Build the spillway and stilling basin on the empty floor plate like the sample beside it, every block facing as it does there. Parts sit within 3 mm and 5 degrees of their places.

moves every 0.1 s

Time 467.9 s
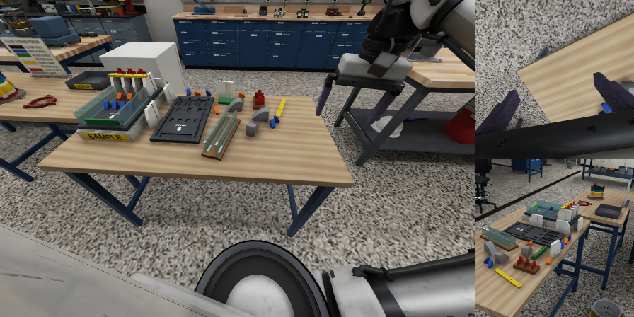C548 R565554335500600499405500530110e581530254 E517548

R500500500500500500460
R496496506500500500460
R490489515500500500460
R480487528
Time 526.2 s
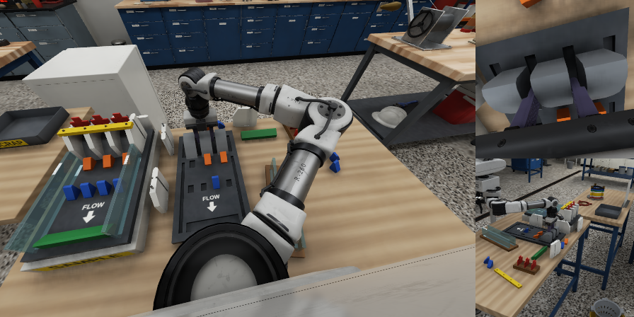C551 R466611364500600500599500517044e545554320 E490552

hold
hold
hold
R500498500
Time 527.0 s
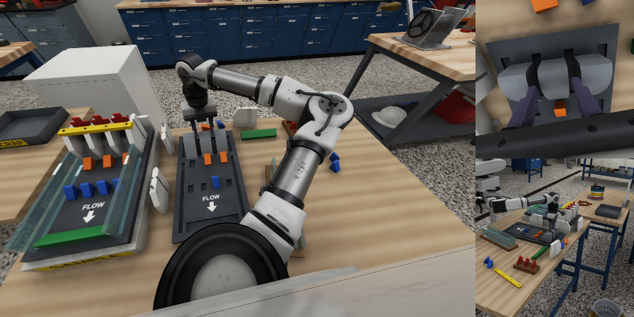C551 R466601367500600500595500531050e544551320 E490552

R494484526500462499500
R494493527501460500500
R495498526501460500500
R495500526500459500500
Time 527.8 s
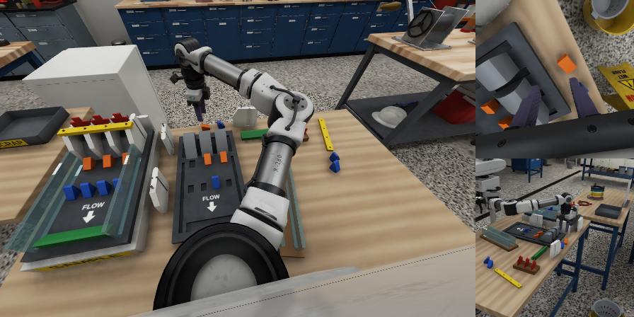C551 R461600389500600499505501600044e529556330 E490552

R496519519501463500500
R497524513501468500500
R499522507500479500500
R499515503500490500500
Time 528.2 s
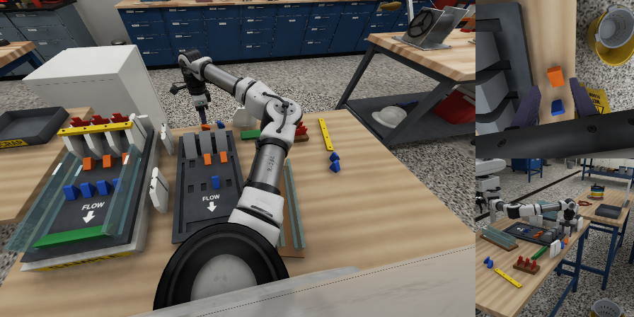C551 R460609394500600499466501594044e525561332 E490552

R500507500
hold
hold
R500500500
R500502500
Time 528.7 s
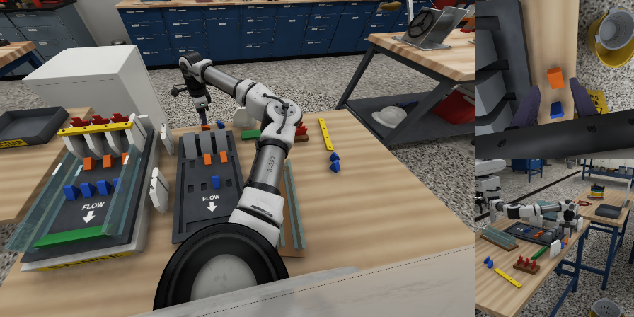C551 R461611394500600500465500594044e525562332 E490552

R500509501
R500516501
R500519501
R501519501
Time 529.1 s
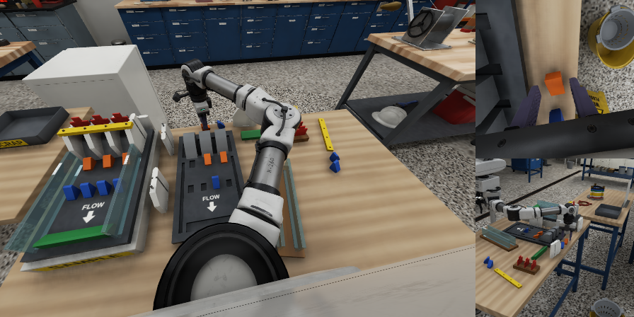C551 R461617395500600499465501594044e526565333 E490552

R500515500501501500500
R500511500
R500506500500500500500
hold
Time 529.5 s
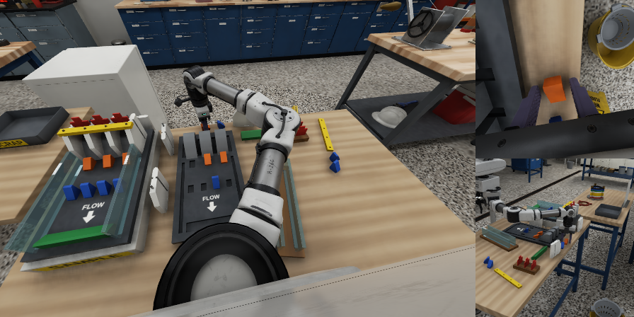C551 R461621395500600500465500594044e526567333 E490552

hold
R500499500500500500460
R500499500500500500460
R500500500500500500460
hold
R500500500500500500464
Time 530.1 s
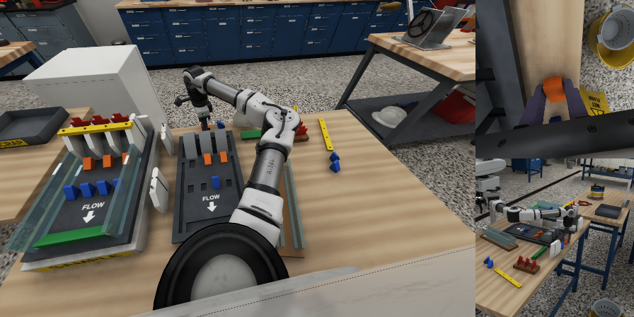C551 R461621395500600500465500594024e526567333 E490552

hold
R500499500
R500494500
R500489500
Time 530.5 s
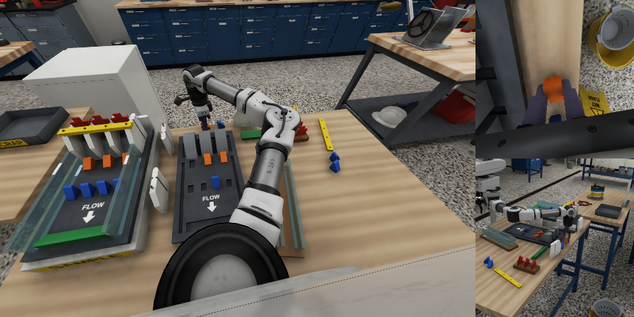C551 R461619395500600500465500594023e526567333 E490552

R500487500
R500489500
R500493500
hold
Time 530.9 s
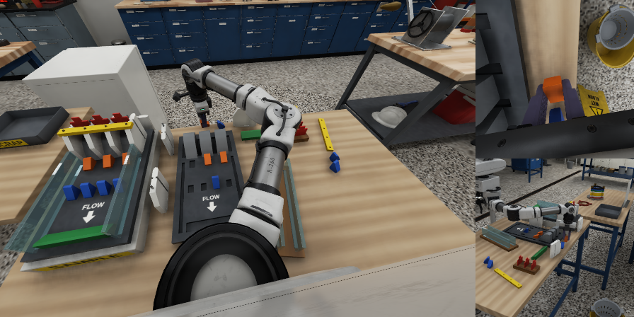C551 R461616395500600500465500594023e526564333 E490552

hold
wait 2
R500486498500507500500
R499472493500515500500
R498462480500525500500e509484494
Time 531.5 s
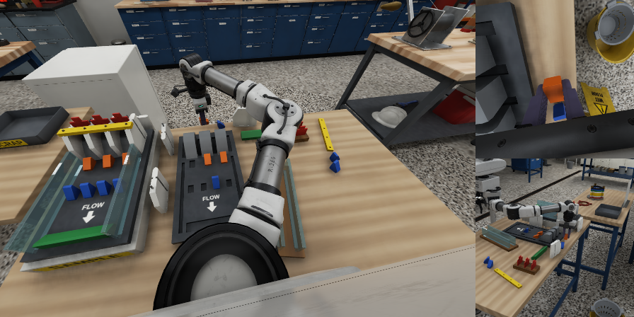C551 R460610393500600500475500597023e526561332 E490552

R497461467500534500500
R497470458499540500500
R496481452499542501500
R495491450499543501500
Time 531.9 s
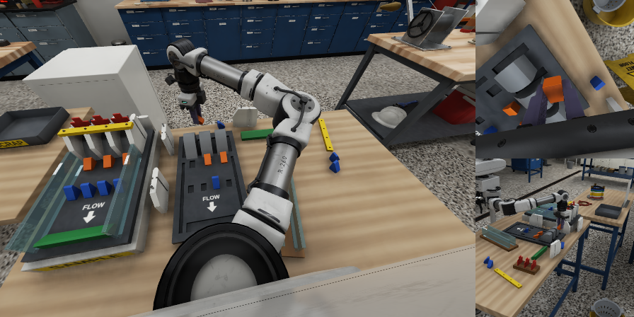C551 R459597377500600501531499595023e533554328 E490552

R495497449499543500500
R495503449499543500500
R495509449499542500500
R495518451499540501500
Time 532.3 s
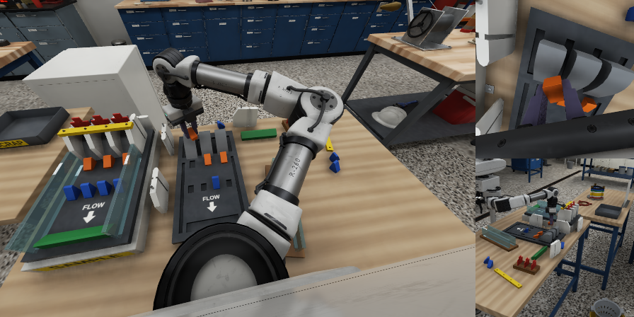C551 R456598355500600501581499558023e540549322 E490552

R496526456499536501500
R497531471499528501500
R498530485499519500500
R499523494499510500500
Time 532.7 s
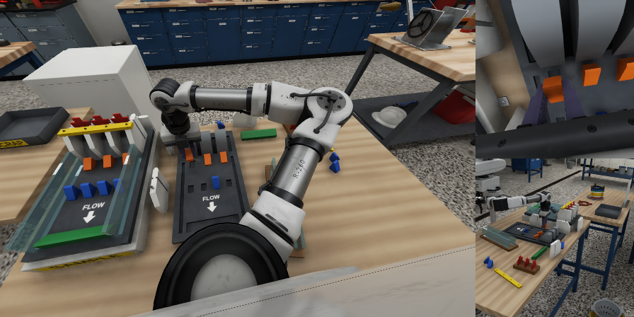C551 R455610342500600500598500519023e543549321 E490552

R500514498
R500508500
R500504500
hold
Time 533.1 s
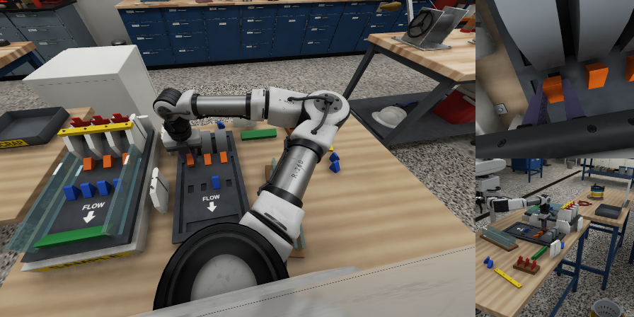C551 R455614341500600500599500517023e543551321 E490552

hold
hold
R500503501
R500505501499500499500
R500506501
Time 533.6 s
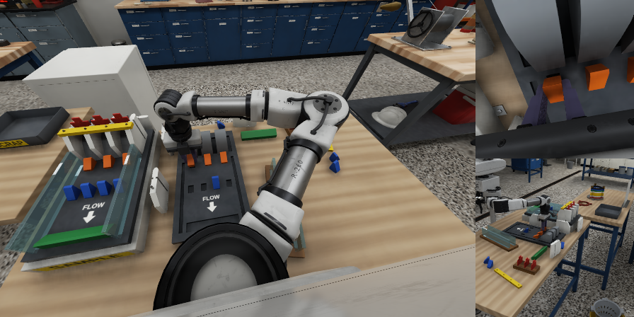C551 R455615341501600500599500517023e542551321 E490552

R500506500
R500506500
R500506500
hold
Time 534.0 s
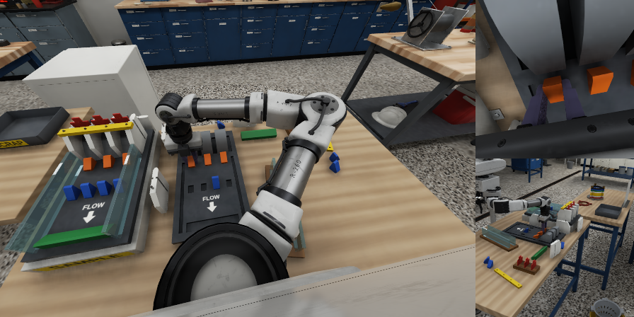C551 R455618341501600499599499517023e542552322 E490552

hold
hold
R500500500500500500510
R500500500500500500509
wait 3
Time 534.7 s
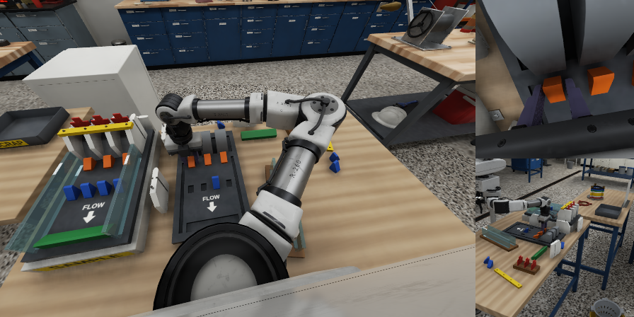C551 R455618341501600499599499517032e542552322 E490552

hold
R500493500500501500500
R500480500
R499464501500505500504
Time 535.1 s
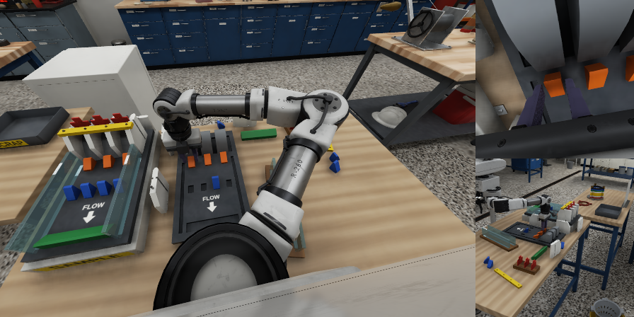C551 R455613341501600499599499515032e542550321 E490552

R496450503500512500500
R490443507500519500500
R482443512500524500500e478483506
R472449518500528500500e468488512
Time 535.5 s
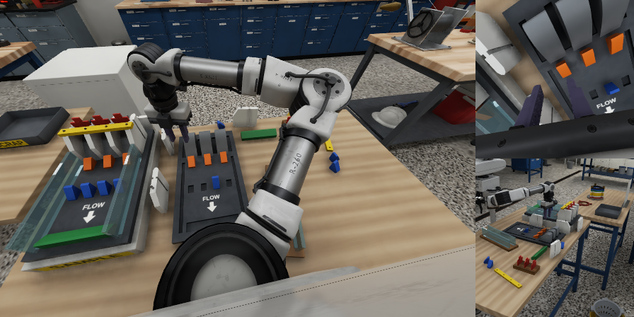C551 R449588346500600500599500485036e537540321 E490552

R462459525499530501500
R455469531500532500500e448488516
R451480534500533500500e443498519
R448491536500533500500e440500515
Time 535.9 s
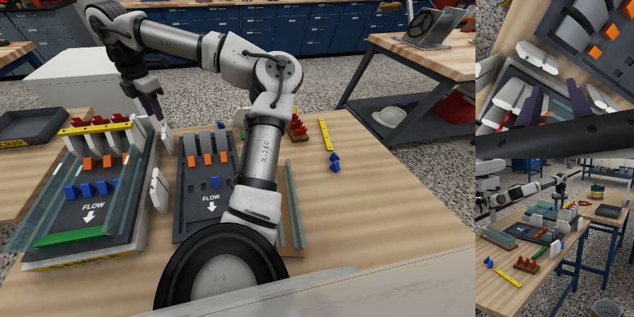C551 R430576359500600499581499441036e516536328 E490552

R447498536500533500500
R446503536501532500500
R447507537501531500500
R449512536501528500500
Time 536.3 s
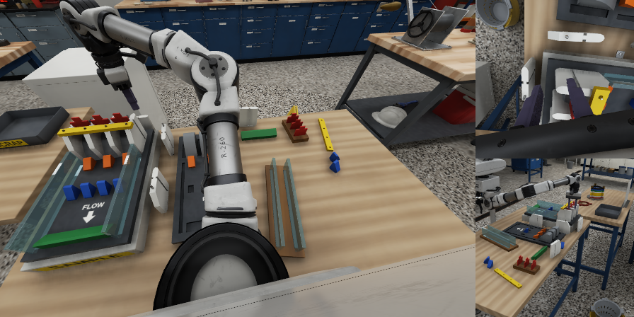C551 R407577375500600499545499411036e487536331 E490552

R453517533501524500500
R463523526501519500500
R475528519501514500500
R486527512501509500500
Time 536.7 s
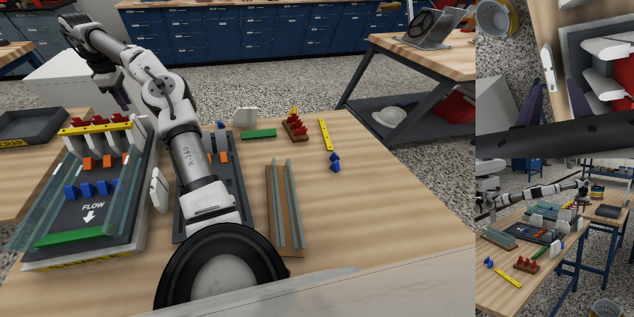C551 R393586385500600499520499402036e462544328 E490552

R494522505501505500500
R499514501
R501506501
hold
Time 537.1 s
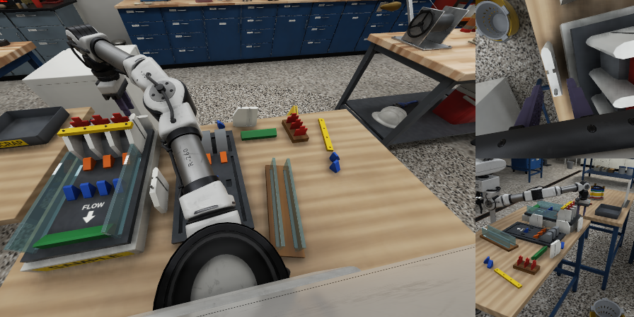C551 R392591386500600500517500402036e461547329 E490552

hold
hold
R500510501
R499521502500499499500
R500527502
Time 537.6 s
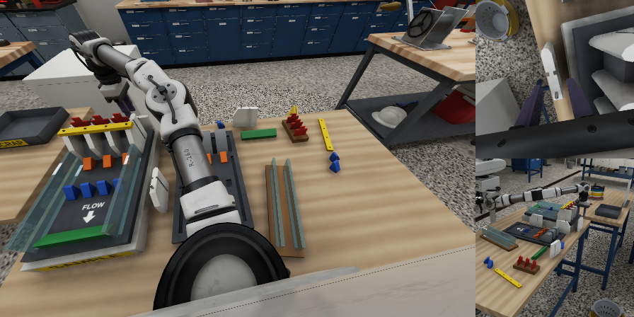C551 R392595386500600500518500402036e461549329 E490552

R500526501
R500520500
R500515499
R500508500
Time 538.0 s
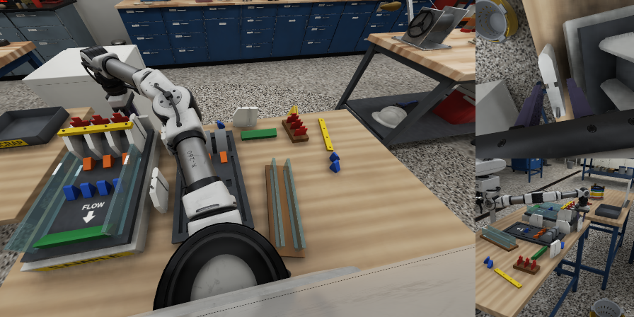C551 R392604386501600500518500402036e463553331 E490552

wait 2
R500499500500500500464
hold
R500500500
hold
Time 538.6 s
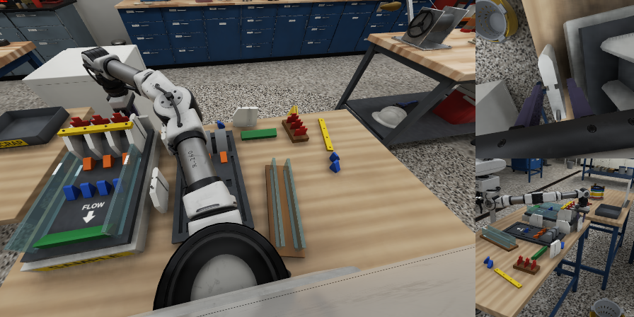C551 R392605386501600500518500402036e463553331 E490552

hold
hold
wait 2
R500499500
R500494500
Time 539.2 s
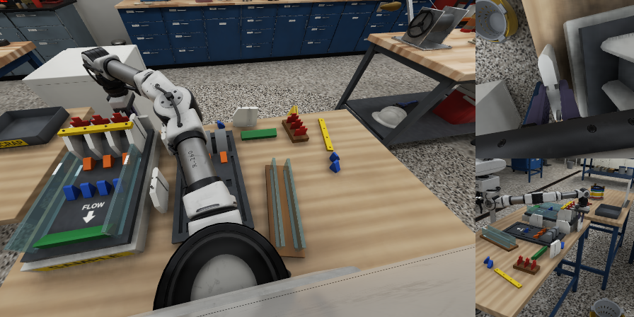C551 R392605386501600500518500402016e463553331 E490552

R500489500
R500486499
R500487499
R500492500
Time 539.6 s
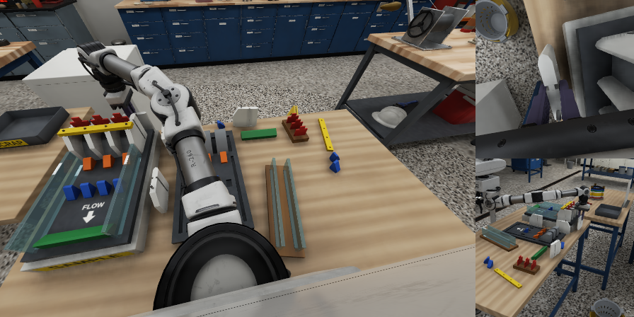C551 R392600386501600500518500402016e462551330 E490552

hold
hold
R500486500
R500471500
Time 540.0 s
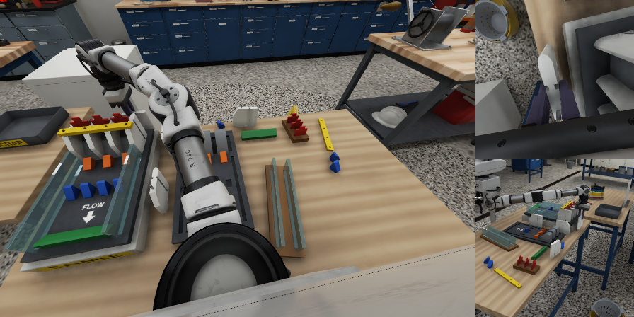C551 R392598386501600500518500402016e462550330 E490552

R500455500501498500500
R502446499500495500500
R508441497500488500500
R515443495500480500500
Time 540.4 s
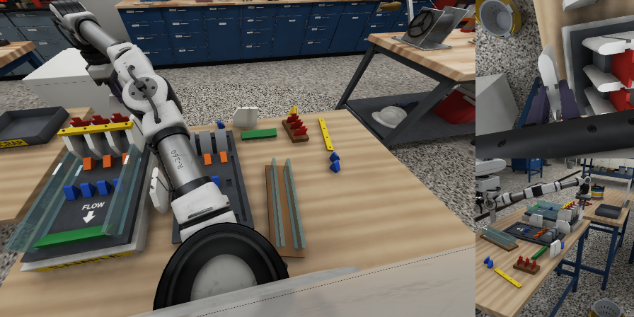C551 R394576386500600500527500404016e454542324 E490552

R526453493500476500500
R533466489500476500500
R542476487500474500500
R550485483500469501500
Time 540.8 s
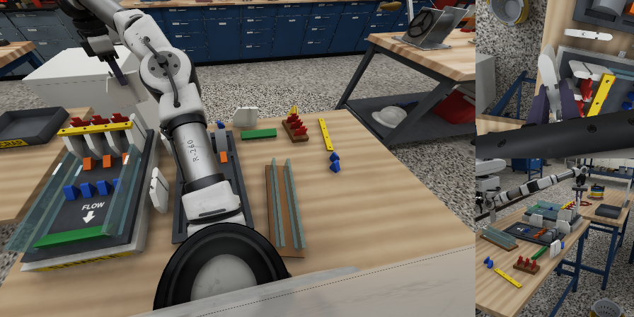C551 R407560381500600500560500420016e471532326 E490552

R557492480500465500500
R561497480500463500500
R561500480499463500500
R561502480499465500500
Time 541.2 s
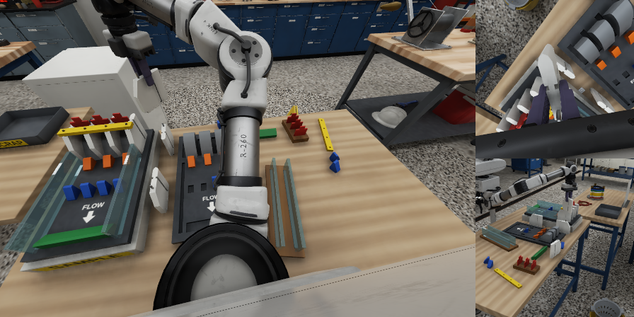C551 R432558373500600501593500462016e504528326 E490552

R559508480500467500500e564512492
R557517480500470500500
R547528484499475500500
R530538490499481500500
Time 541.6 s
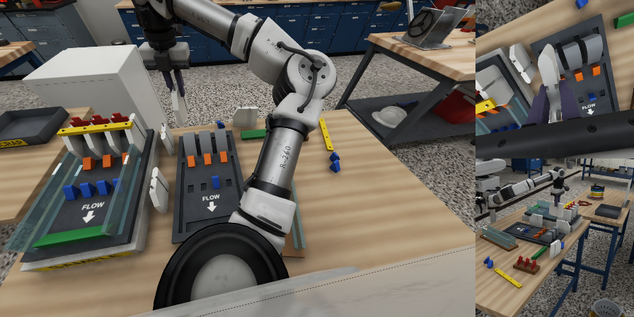C551 R455564364500600501600500506016e530535322 E490552

R514542495500488499500
R505538498
R502528499500499500500
R500517499
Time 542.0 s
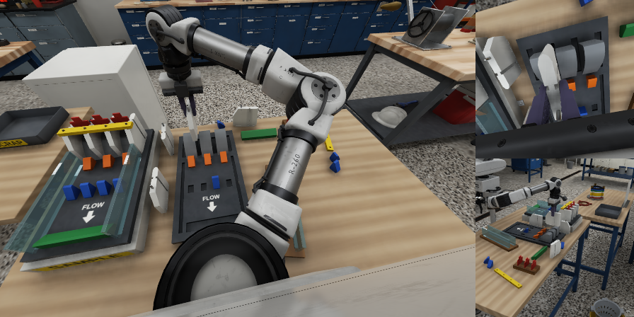C551 R459580363500600500599500517016e537543322 E490552

R500509500
R500504500
R500502500
hold
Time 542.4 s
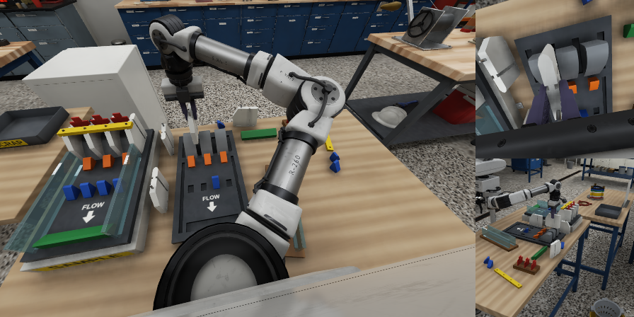C551 R459583363500600500599500517016e537544322 E490552

hold
hold
R500501500499500500500
R500503500499500499500
R500506500
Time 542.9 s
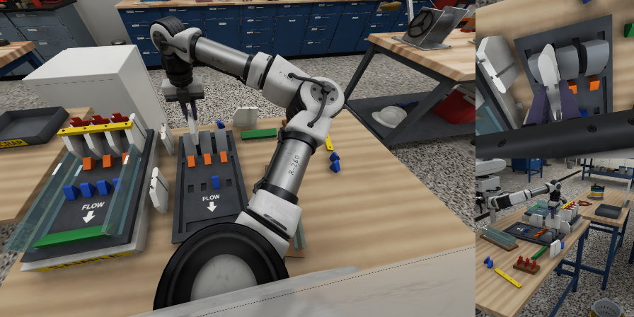C551 R459584363500600499599500517016e537545323 E490552

R500507500
R500508500
R500507500
R500504500
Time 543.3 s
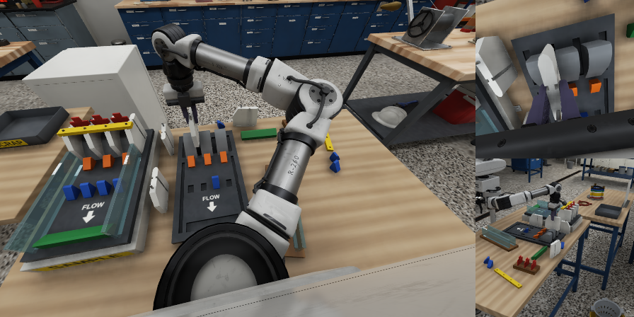C551 R459588363501600499599499517016e537546323 E490552

hold
hold
R500506500
R500514500
